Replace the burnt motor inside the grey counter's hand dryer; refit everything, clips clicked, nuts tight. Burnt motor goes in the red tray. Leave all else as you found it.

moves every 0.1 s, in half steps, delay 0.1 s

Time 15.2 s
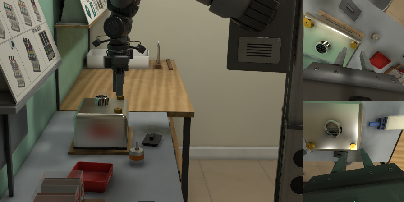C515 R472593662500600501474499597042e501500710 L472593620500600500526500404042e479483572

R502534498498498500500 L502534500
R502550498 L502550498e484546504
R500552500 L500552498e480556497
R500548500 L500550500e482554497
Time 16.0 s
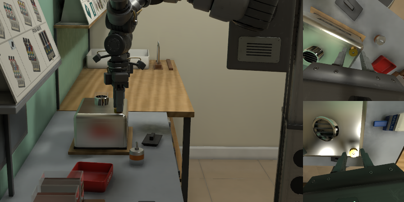C515 R472607662500600500473500596039e500511709 L473607620500600500526500404042e475496574

hold
hold
hold
hold
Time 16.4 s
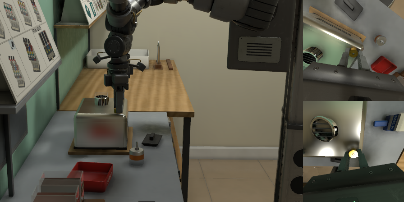C515 R472608662500600500473500596025e500511709 L473608620500600500526500404025e475497574

R500500500500494500500 L500500500500492500500
R500500500500452500500e500484494 L500500500500452500500
R500500500500406500500 L500500500500406500500
R500500500500378500500 L500500500500378500500
R500500500500372500500e498470484 L500500498500372500500
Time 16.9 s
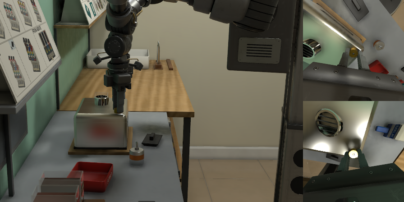C515 R472608662500600500438500578025e500508708 L473608620500600500562500422025e474500571

R500500500500370500500 L500500498500370500500
R500500500500370502500 L500500498500370500500
R502500500500370502500e501470480 L502500498500370500500e494524488
R502500500500370502500e500482488 L502500498500370500500
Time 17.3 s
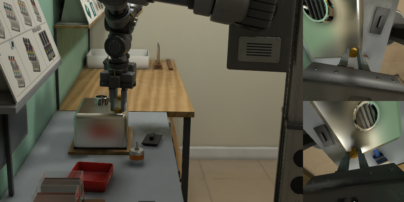C515 R472608662500600500400500503025e499502704 L473608620500600500600500497025e472505568

R502500500500370502500 L502500498500370500500
R502500500500370502500e500502500 L502500498500370500500
R502500500500372502500 L502500498500372500500
R502500500500370502500e500506504 L502500498500370500500
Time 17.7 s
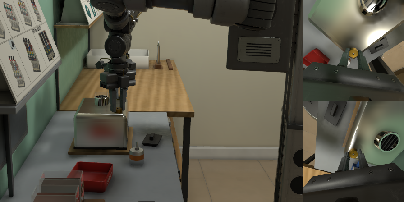C515 R472608662500600500434500425025e499500703 L472608620500600500567500574025e471510566

R502500500500370502500e500504504 L502500498500370500500
R502500500500370500500e500506504 L502500498500370500500e498508498
R502500500500372500500e500500500 L504500500500372500500e500500502
R502500500500370500500e500500500 L504500500500370500500e500498502
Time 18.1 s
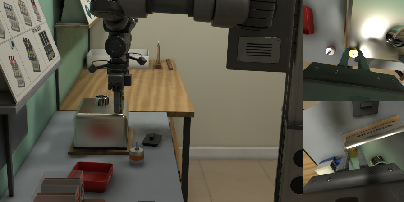C515 R471608662500600500514500401025e499500703 L472608620500600500486500599025e471513565

R502500500500370500500e500502502 L504500500500370500500e500496502
R502500500500370500500 L504500500500370500500
R502500500500368500500e500504502 L502500500500370500500e500498500
R502500500500368500500 L502500500500370500500e500502500
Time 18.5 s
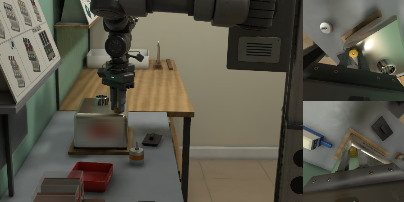C515 R472608662500600500585500447025e499500703 L472608620500600500415500553025e471513565

R502500502500370500500e500504504 L502500500500370500500e500502500
R502500502500370500500e500500502 L502500500500370500500e500498500
R502500502500370500500e500504506 L502500500500368500500
R502500502500378500500 L502500500500378500500
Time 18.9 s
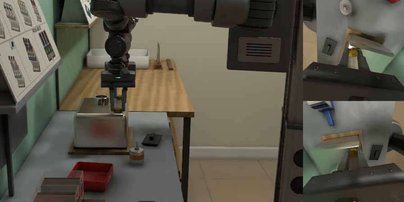C515 R472608662500600500595500531025e499500703 L473608620500600500405500470025e471513565

R502500502500418500500 L502500500500418500500
R500500502500462500500 L502500500500462500500
hold
hold
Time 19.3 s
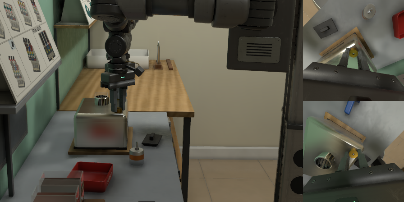C515 R472608662500600500570500572025e499499702 L473608620500600500430500429025e471515564

hold
R500500502500502500510 L500500500500502500510
hold
hold
R500500500
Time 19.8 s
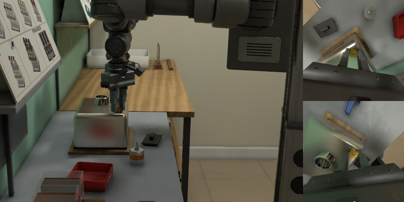C515 R472608662500600500570500571035e499499702 L473608620500600500429500429032e471515564

R500500498
hold
R500500498500526500500 L502500500500526500500e500490502
R500500500500574500500 L502498500500574500500
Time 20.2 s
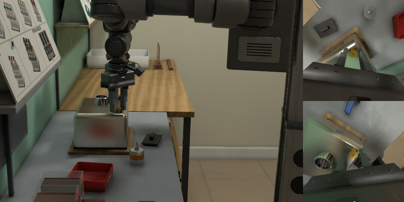C515 R472608662500600500574500568035e499499702 L473608619500600500426500433035e471515564

R500500500500614500500 L500498502502614500500e502472506
R500498500500632500500 L500498502500632500500
R502500500500634500500 L500500500500634500500
R502500500500632500500 L502500500500632500500e504472512
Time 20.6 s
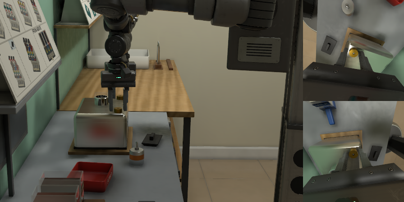C515 R472608662500600500600500493035e499505706 L473608620500600500400500508035e472510566

R500500500500634500500 L500500500500634500500
R500500500500636500500 L500498500500636500500
R500500500500634500500 L500500500500634500500e506472512
R500500500500634500500 L500500500500634500500
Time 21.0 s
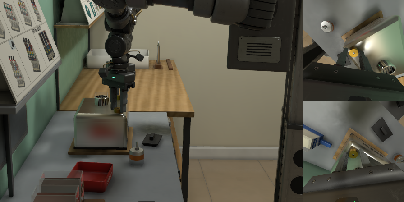C515 R472608662500600500557500418035e500511709 L473608620500600500444500583035e472505568

R500500500500634500500e502524506 L500500500500634500500
R500500500502634500500e498504500 L500498500500634500500
R500500500500632500500e500500498 L500498498500632500500
R500500498500634500500e498494496 L500500498500634500500e504486506
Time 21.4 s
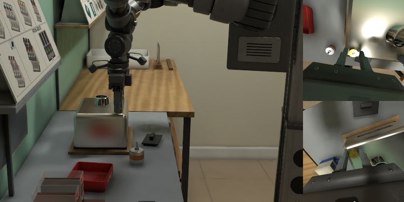C515 R472608662500600500471500404035e500514710 L473607620500600500530500595035e474499572

R502502500500634500500 L502502498500634498500
R500498500500634500500e500494496 L500498500500634498500e498502494
R502500500500634500500 L500500500500634500500
R500498500500634500500e498490496 L500500500502634500500e498506494
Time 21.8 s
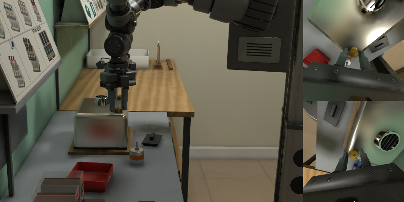C515 R472608662499600500407500463035e500514710 L473608620500600500593500537035e474499572

R502500498500634500500e498502502 L500500500502636500500
R500500500500634500500e500494498 L500500500500634500500e498502496
R500500498498634500500e500500502 L500500500500634500500
R500500500500636500500e500496498 L502500500500634500500e500506498
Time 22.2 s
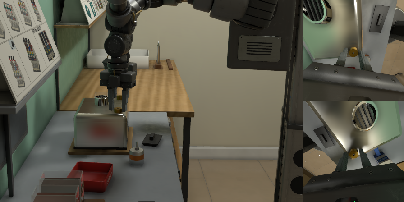C515 R472608662500600500413500550035e500514710 L473608620500600500586500449035e474498572

R500498500500606500480e500494498 L500496500500606500480e500502498
R502502500500560500500 L502502500500558500500
L500498500500520500500
L500500500
